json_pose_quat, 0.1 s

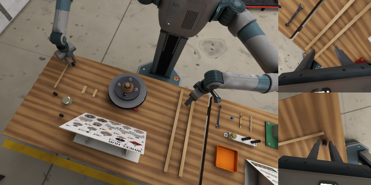R 427 -661 27, 0 0 -100, -92 38 0, 34. L 506 198 179, 0 0 -100, 80 -60 0, 80. Base. Camera 932 -59 1044, -39 -6 -92, -29 95 6
{"right": {"position": [0.427, -0.661, 0.027], "rotation": [0.002, 0.555, -0.832, 0.000], "gripper": 0.034}, "left": {"position": [0.506, 0.198, 0.179], "rotation": [0.001, -0.894, -0.449, 0.000], "gripper": 0.080}, "base": [0.000, 0.000, 0.000]}

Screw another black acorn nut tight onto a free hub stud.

{"right": {"position": [0.427, -0.661, 0.026], "gripper": 0.000}}
